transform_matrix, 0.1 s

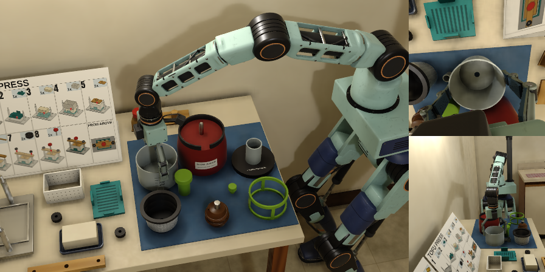R 663 -96 66, 0 1 -100, 8 -100 -1, 123. Camera 837 1043 1320, -19 -68 -71, -96 29 -2
matrix: 0.997 0.083 0.000 0.663 0.083 -0.997 0.007 -0.096 0.000 -0.007 -1.000 0.066; gripper: 0.123

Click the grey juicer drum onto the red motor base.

matrix: 0.997 0.083 0.000 0.664 0.083 -0.997 0.006 -0.098 0.001 -0.006 -1.000 0.087; gripper: 0.113
